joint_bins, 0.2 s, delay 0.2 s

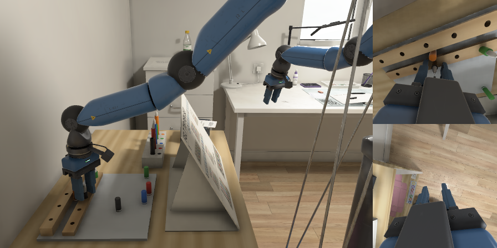R joints -28 40 47 -4 -69 3, 657 81 952, 30 9 -95, 43 -90 5, 34. L joints 90 36 37 0 -72 -29, 84 748 839, 0 0 -100, 87 -49 0, 34. Torso joints 804. Base. Camera -696 461 1345, 94 0 -35, 0 -100 1

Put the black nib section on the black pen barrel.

128 128 128 128 128 128 93 128 128 128 128 128 128 0 128 128 128 128
